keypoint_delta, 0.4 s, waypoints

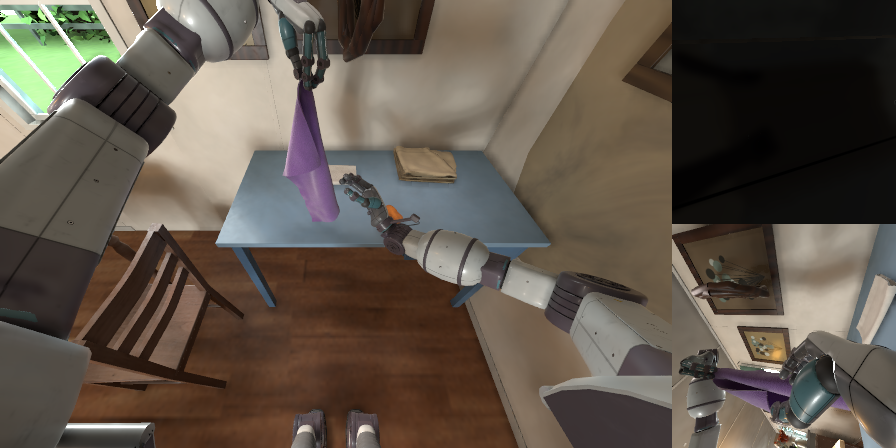R 39 467 551, -80 -59 -7, -9 1 100, 41, tips 22 27 153, 30 89 155, 6 89 155. L -65 190 604, 8 98 -18, -78 17 60, 0, tips 22 -42 155, 29 -61 154, 6 -59 154. Base. Head 0 50. Camera 1544, 0 77 64, 100 0 0

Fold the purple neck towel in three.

R469512495525475493517475483t500500500i500500500m500500500 L502488496497500500495500498t501476492i500511495m500504498 B500500500 E500500
